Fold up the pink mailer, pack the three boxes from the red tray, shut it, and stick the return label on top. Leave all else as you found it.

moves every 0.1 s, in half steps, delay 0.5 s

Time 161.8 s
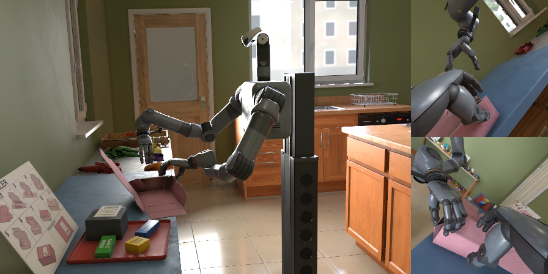C509 R428602714504597477511477403060t516508623i527585624m506586625r484585621e501581774 L453623710444582515579558479043t517480625i526421625m506418624r484415621e530590613

R469484494503536501500 L494516509
R468484493503534501500 L496516508
R467484494503534501500 Lt500495500
R463484492504536502500 Lt500494500m500502500
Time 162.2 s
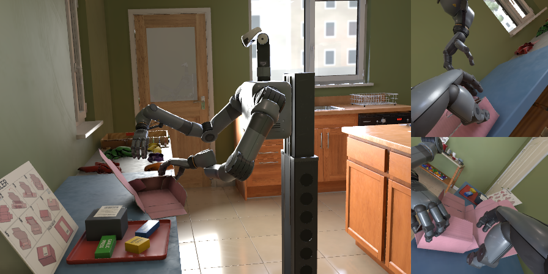C509 R422597714498598480485480403060t516508623i527585624m506586625r484585621e502582775 L452622711444582514579558479043t516480625i526421625m506419624r484415621e529591615

R456486489504536502500 Lt501493500
R447488486503534501500 Lm500501500
R429494481503528501500 L497516499t500495500
R413502475503520501500
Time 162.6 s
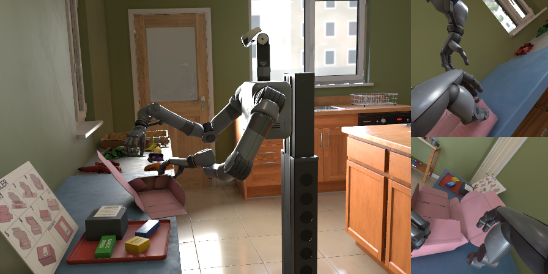C509 R416593712494598483460482410060t516508623i527585624m506586625r484585621e501582773 L452622713444581514579558479039t516476624i526421625m506420624r484415621e529591616

R403508472
R406516472
R433542480
R467566491
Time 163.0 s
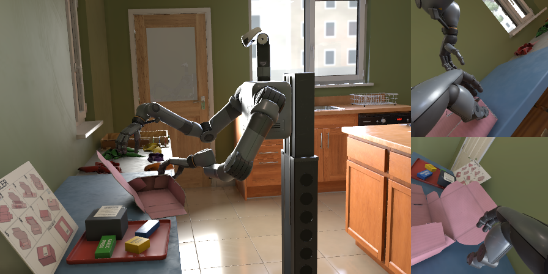C509 R405590710489599487438484423060t516508623i527585624m506586625r484585621e497579768 L452622713444582514579558479036t517473625i526421625m506419625r484415621e529591616

R495578503
R510570508
R509544506
hold
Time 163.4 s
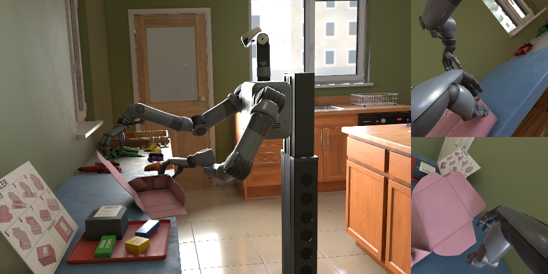C509 R386592704489599489433485427060t516508623i527585624m506586625r484585621e487566756 L452622713444582514579558479036t516472625i526421625m506419625r484415621e529591616

hold
R497504499
R501502502
R516490506 L496512498e493496497
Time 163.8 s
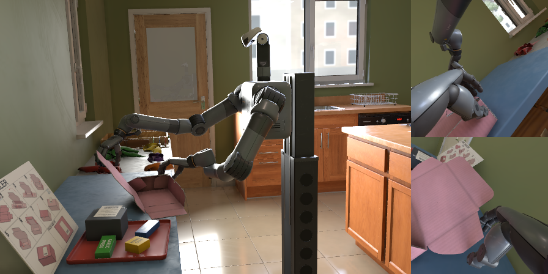C509 R386606704489599489433484427060t516508623i527585624m506585625r484585621e489571756 L452622713444582514579558479036t516472625i526421625m506419625r484415621e529591616

R533478509 L496508498
R543472514
R549472515 L499508498
R552476516
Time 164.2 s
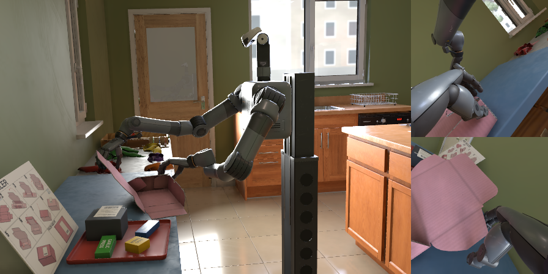C509 R386607704488599489433484427060t516508623i527585624m506586625r484585621e489571756 L452622713444582514579558479036t516472625i526421625m506419625r484415621e529591616

R552482516
R547488516501498497500
R543492514
R541494513
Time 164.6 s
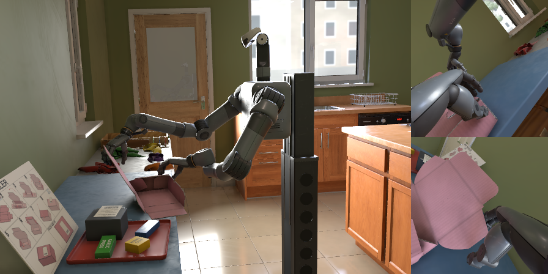C509 R395601707488599489433484427060t516508623i527585624m506585625r484585621e495578763 L451622713445582515579557479035t516472625i526421625m506420625r484417621e528591616

R538496513
R537498511
R534498511
R522498507
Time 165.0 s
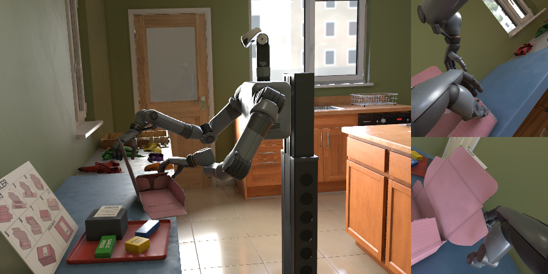C509 R406598710488599489434484427060t516508623i527585624m506585625r484585621e501584769 L451622713445582515579557479034t516471625i526421625m506420625r484417621e527590616

hold
hold
Ri500500501
hold
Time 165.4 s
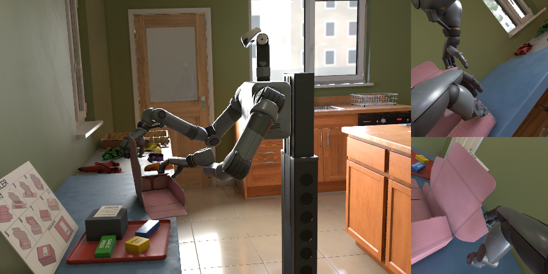C509 R415596713489599489434484427060t516508623i527585624m506585625r484585621e507588773 L451622714445582515579557479034t516471625i526421625m506420625r484417621e527590616

hold
R500500500i500499500
R503500501
hold
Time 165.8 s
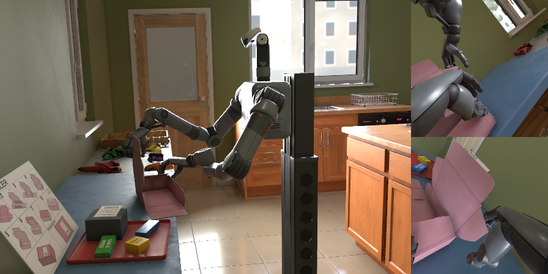C509 R416596713489599489434484427061t516508623i527586625m506586625r484585621e508588773 L451622714445582515579557478033t516471625i526421625m506420625r484417621e527590616

hold
Ri500499499
hold
L501512497
L501520494
L501526494
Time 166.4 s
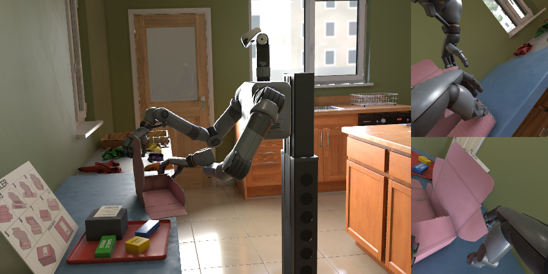C509 R416596713489599489434485427061t516508623i527585625m506585625r484585621e508588774 L451622714445582515579557478033t516471625i526421625m506420625r484417621e527590616

L501530494
L501530494t500497500
Lt501494499m500503500
Ri500499501 Lm500503500
R496502498500500500500 Lt501495499
hold
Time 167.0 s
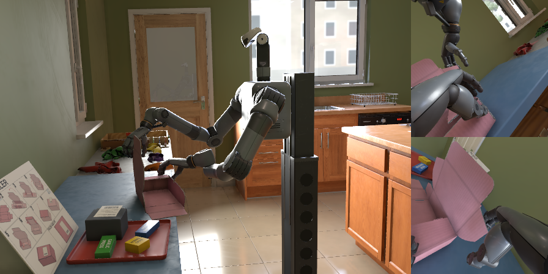C509 R416596713489599489434484427060t516508623i527585624m506586625r484585621e508588774 L452623713444582515579558479033t517469625i526421625m506419624r484416621e528591616

hold
R496502501 Lt504478491
L498522497t504477491
hold
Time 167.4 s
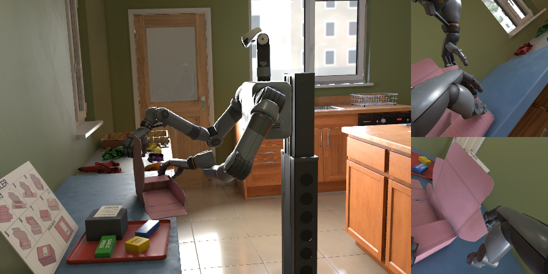C509 R416596713489599489434484427061t516508623i527585625m506585625r484585621e508588774 L452624713443581515578559479030t517466625i526421625m506417624r484415621e529591616

Ri500500499
Lt502490495
hold
hold
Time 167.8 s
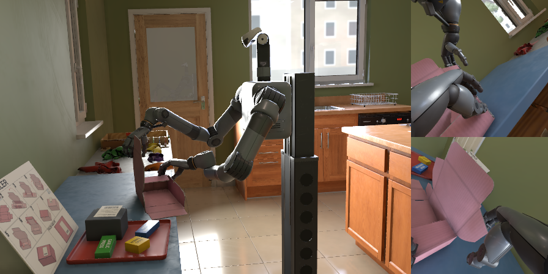C509 R416596713489599489434484427060t516508623i527584625m506585625r484585621e508588774 L452624713443581515578559479021t520456621i526421625m506416624r484414621e529591616

R497504502
hold
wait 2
R472502512
R448502531i500500501
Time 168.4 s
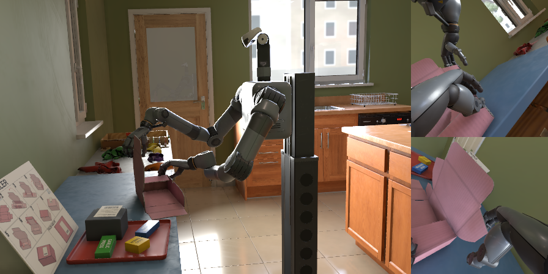C509 R416596714489599489434484427061t516508623i527585624m506585625r484585621e508588774 L452624713444581515578558478018t520452620i526421625m506415625r484413621e529591616

R446498559
R465496580
R514498573
R562504552500498500500
R581510530500490500500e565534531
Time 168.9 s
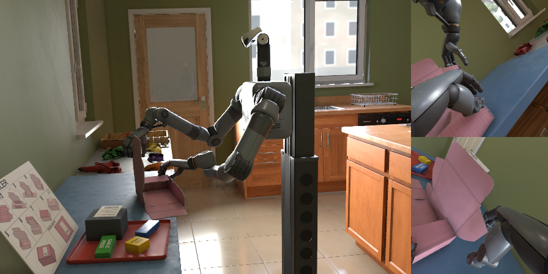C509 R413596715489599489434484427060t516508623i527585624m506586625r484585621e505586774 L452624713444581515578558478018t520452620i526421625m506415625r484413621e529591616

R574512510499482498500
R549516493498472497500
R523516484496464498500
R508516480496462498500
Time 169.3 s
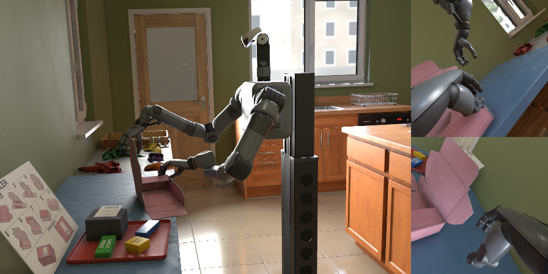C509 R411595730489599489434484427061t516508623i527585625m506585625r484585621e510586782 L452624713444581515578558478018t520452620i526421625m506415625r484413621e529591616

R503516479496462498500
R500516478496462498500
R498516479497462499500
R498516479497462499500
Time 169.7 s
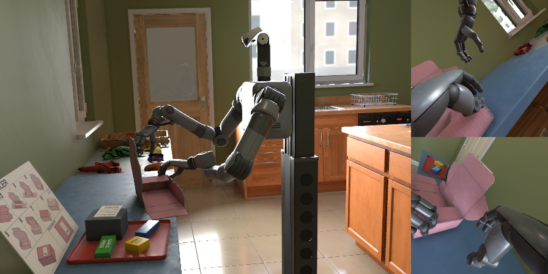C509 R426597732490599486447483417061t516508623i527585625m506585625r484585621e517589785 L452624713444581515578558478017t520452620i526421625m506415625r484413621e529591616

R500516478496462498500
R499514477496464498500
R499516477497464499500
R498518475497464499500
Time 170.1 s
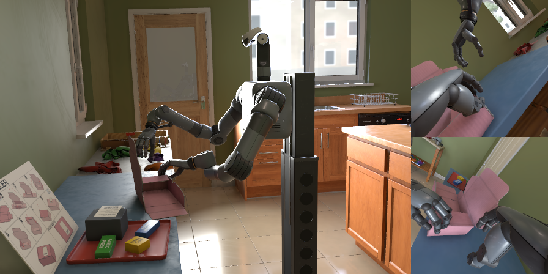C509 R427600727495598482472481406061t516508623i527585625m506585625r484585621e511586783 L452624713444581515578558478017t520452620i526421625m506415625r484413621e529591616

R498522472496464498500
R498530465496466498500
R500540457497470499500
R499548452498482501500
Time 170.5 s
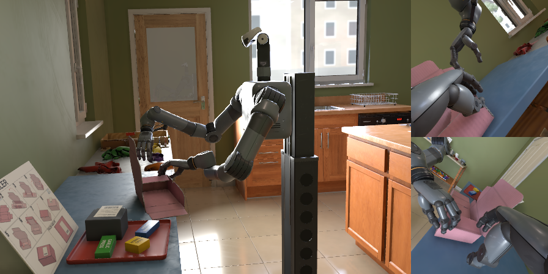C509 R428603722501598479500479402061t516508623i527585625m506585625r484585621e504582779 L452624713444581515578558478017t520452620i526421625m506415625r484413621e529591616

R498552455500494500500
R497548468
R496544481
R498542489
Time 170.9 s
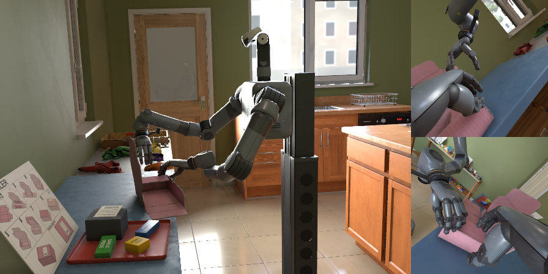C509 R429608715508597477525476406061t516508623i527585625m506585625r484585621e497578772 L452624713444581515578558478017t520452620i526421625m506415625r484413621e529591616

R499536496
R499524498
hold
Ri500500499m500499500
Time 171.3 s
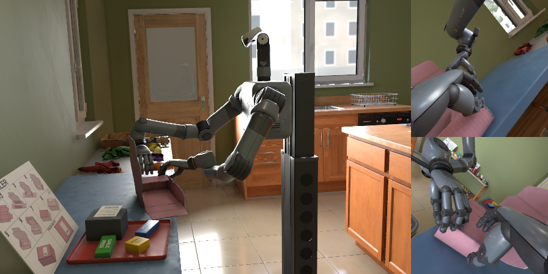C509 R429618707509597477530476408061t516508623i527585625m506585625r484585621e496579766 L452624713444581515578558478017t520452620i526421625m506415625r484413621e529591616

hold
Rt500503500i500501500m500499500r500497500
R497508502503500501500t500505500m500500501r500495500
R497510502t500505500i500501500m500500501r500495500
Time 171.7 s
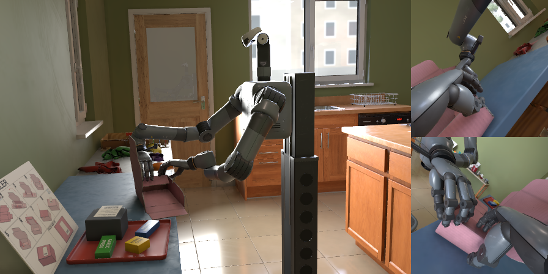C509 R429624706508597477530475408061t516508623i527585625m506586624r484585621e497580765 L452624713444581515579558479017t520451620i526421625m506414625r484413621e529591616

R495512503504500499500t500505500m500500501r500495500
R495514503504500499500t500504500m500499500r500495500
R496514501506500501500t500504500r500500501
R497514502t500504500r500501500
R497516502506500498500
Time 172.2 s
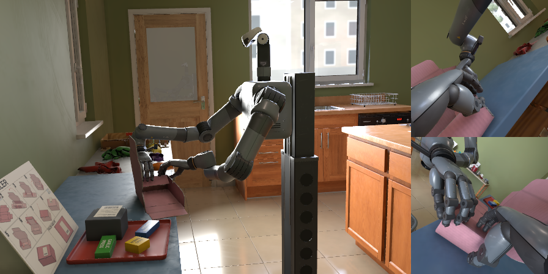C509 R429624706508597477530476408058t516511624i527586625m506586625r484582621e497580765 L452624713444581515579558479017t520451620i526421625m506414625r484413621e529591616

R497516502506500498500t500503500
R497516502506500501500t500503500
R497518502506500501500
R497518502507500500500t500503500
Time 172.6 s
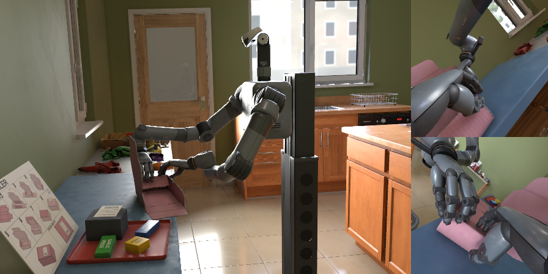C509 R429625706507598479531478407053t517516624i527586625m506586625r484581621e497580765 L452624713444581515579558479017t520451620i526421625m506414625r484413621e529591616

R497516502
R497516502504502499500t500502500r500500501
R497516502507502500500t500502500
R497516502t500502500
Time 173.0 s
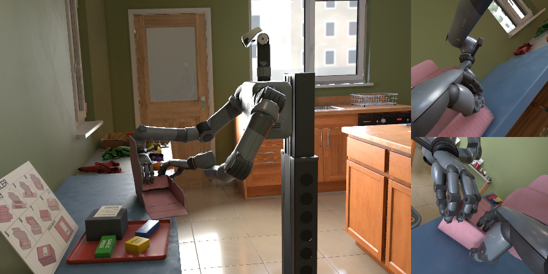C509 R429627706506598482532481407050t517520624i527587624m506586625r484582621e497580764 L452624713444581515579558479017t520451620i526421625m506414625r484413621e529591616

R496514501506500501500t500502500r500500499
R497514502506500501500t500502500
R498514501t500502500
R498514501504500499500t500502500r500500501
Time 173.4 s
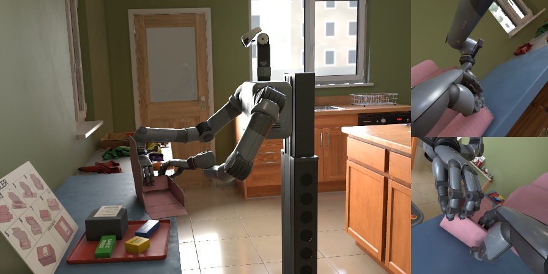C509 R429629706505599485531484406048t517522624i527587624m506586625r484583621e497580764 L452624713444581515579558479017t520451620i526421625m506414625r484413621e529591616

R496512501506500501500t500502500
Rt500502500
R497506502t500502500
R495504503t500502500r500500499
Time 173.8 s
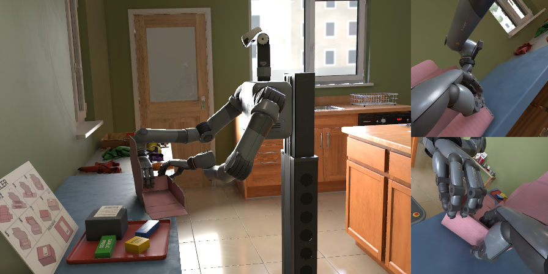C509 R429631706504599488532487406045t517524624i527587624m506586625r484584620e497580764 L452624713444581515579558479017t520451620i526421625m506414625r484413621e529591616

L496518498
Rt500502500 L496508498
R497502502 L499496498
R495500503r500500501 L502484499
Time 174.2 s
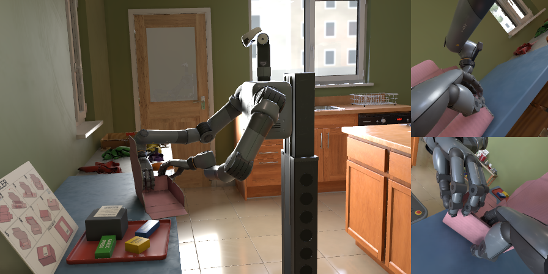C509 R429633706504599490532490406043t517527624i527587624m506586625r484585621e497580763 L452624713444581515579558479017t520451620i526421625m506414625r484413621e529591616

R498500504 L503476501t501494497
Rm500499500 L506470501t500499500m500503500
Rt500501500 L506470501t500498499m500501500e491494497
L504482502e492494498
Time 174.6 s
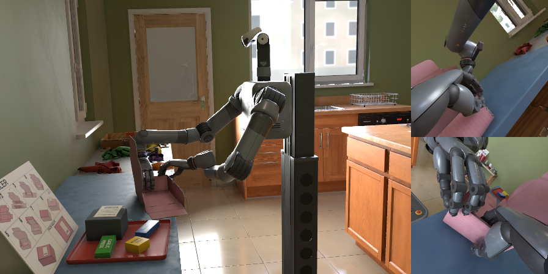C509 R429633706504599490532490406041t517529624i527587624m506587625r484585620e497580763 L452624713445582515579557479017t521451619i526421625m506415625r484415621e529591616

hold
Rt500496500i500499500
Rt500502499i500495501m500498500
R500500500 L500500500
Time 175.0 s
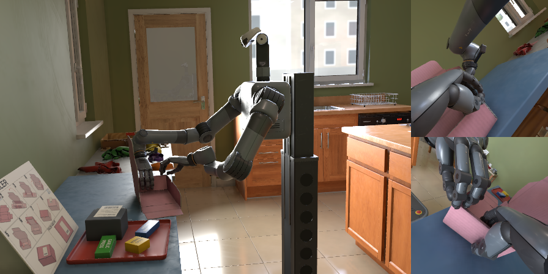C509 R429633706504599490532490406040t517530624i527587624m506587625r484586621e497580764 L453618713446583515580556479008t522445617i526421625m506420625r485425621e528590615

Ri500496500
R499500498t500504499 L500498500
R498500497497500499500t500505499i500497500m500499500r500499500 L503496501499500503500
R499500496496500501500t501506499i500496500m500498500 L503496501499500506500
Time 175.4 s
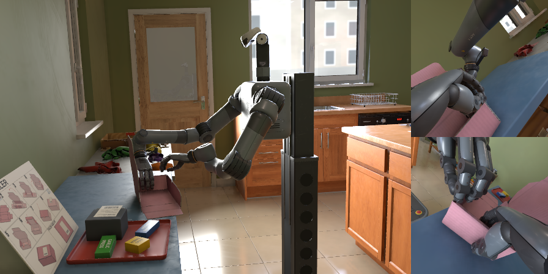C509 R429633706504599490532489406041t517529623i527587624m506587625r484585621e497580764 L453617713446583515580556479006t522443615i526421625m506420625r485425621e528590615

Rt501506498i500495500m500498499 L502498499499500503500
Rt501507498i500494500m500498499r500499500
Rt501507498i500494500m500498500r500498500
R499500498t501507498i500494499m500498500
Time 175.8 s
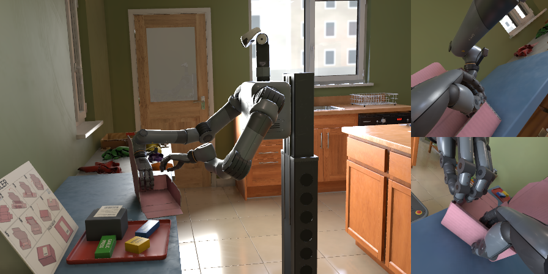C509 R428633706504599490532489406038t517530623i527584625m506585625r484585621e497580763 L453617713446583515580556479005t522443615i526421625m506420625r485425621e528590615

Rt501508498i500493499m500498500r500498499
Rt501509497i500493499m500497499r500498499
Rt501509498i500493500m500497500r500498500
Rt501509498i500492500m500497500r500498500
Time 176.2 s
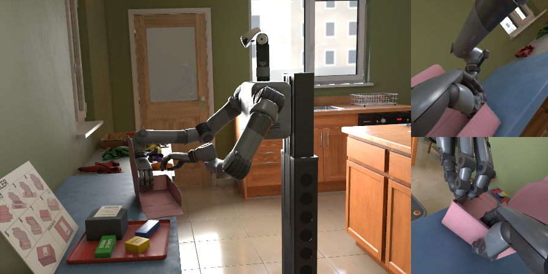C509 R428633706504599488532488406033t517533622i527582625m506583624r484584621e497580763 L454616713445582515579557479005t522443615i526421625m506420625r485425621e528590615

R503498501t501509498i499491499m500497500r500497500
Rt501510496i499490498m500496499
Rt501512496i499489498m500495499r500497500
Rt501513495i499488498r500497500
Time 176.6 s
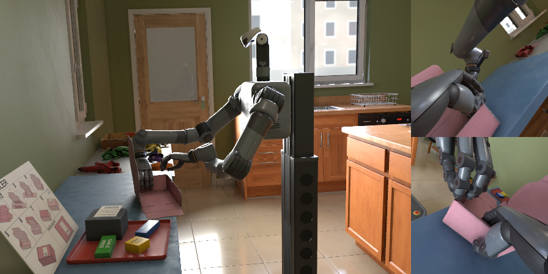C509 R428633706504599488532488406025t518538621i527579624m506580624r484582621e497580763 L454616713445582515579557479005t522443615i526421625m506420625r485425621e528590615

Rt502514495r500497500
Rt502514494i499488498m500495499r500497500 Lt497514505i499508500m500509500r500504500
R499500503t502515494i499487498r500497500 L499498496500498500500t495538508i500503500m500503500r500498500
R498502504500502500500t502516493m500494499r500497500 L496498491500496500500t496540507i500496500m500496500r499493500
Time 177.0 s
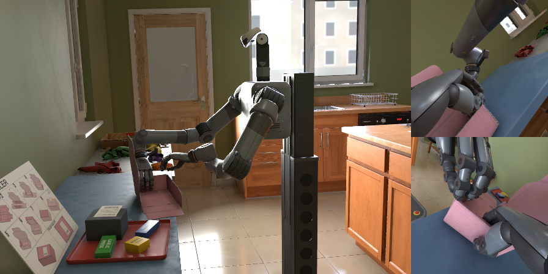C509 R429632706504599488532488406021t517540621i526578624m506578624r485579621e497581763 L454616713445582515579557479005t522443615i526421625m506420625r485425621e528590615

R497502507t503517493i499486498r500497500 L495498486500496500500t497531503m500493500
R497502507500504500500t503519492i499486497m500494499r500496499 L495498486500494500500
L495496486
Rt504521491i499484497m500493499 L495496489500496500500t500502500
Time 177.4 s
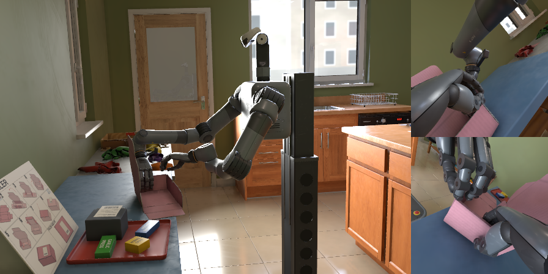C509 R429633706504599488532488406020t517540621i526577624m506577624r485576621e497580763 L454616713445582515579557479008t521450618i526425625m506425625r485427621e528590615

L497498492
Rt504523489i499484496m500493498
Rt504524489i499483496m500492498
Rt504525488i499482496r500496500
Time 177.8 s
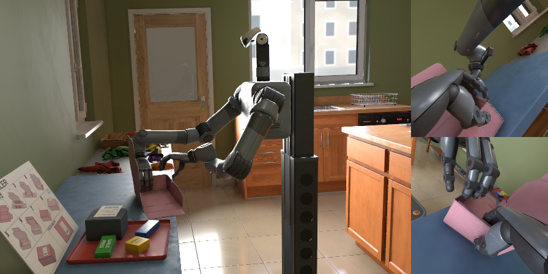C509 R428633707504599488530488405019t516540621i526576624m506576624r485576621e497581764 L453616710444582512580557482051t517487623i527419625m506419625r484419621e529590614

hold
Rt505525488i499482496m500492498r500496499
Rt505526487i499482495m500492498r500495499
hold
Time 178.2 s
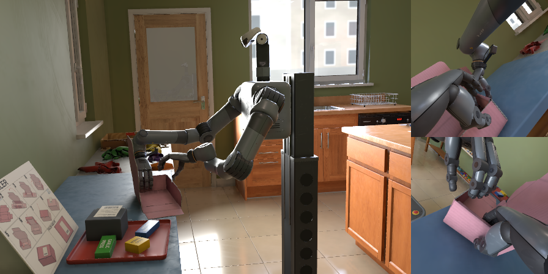C509 R428633707504599488529488405018t516540622i526575624m506576624r485575621e497581764 L452615709444582512580557483052t517488623i527419625m506419625r484419621e529590614

Rt505526486i499481495m500491498
Rt505525486r500496500
Rt505520489i499483495m500493498r500495499
Ri499482495m500492498
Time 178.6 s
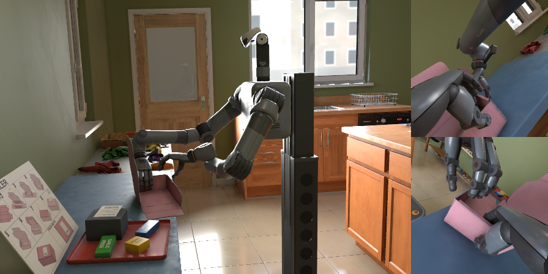C509 R428633707504599488529488405012t517544621i526572624m506573623r485573620e497581764 L452615709444582512580557483052t517488623i527419625m506419625r484419621e529590614

Rt505521489r500495499
Rt505522488 L493506493
L485514489500502500500
Rt505523487i499482494m500492497r500495499 L489512491
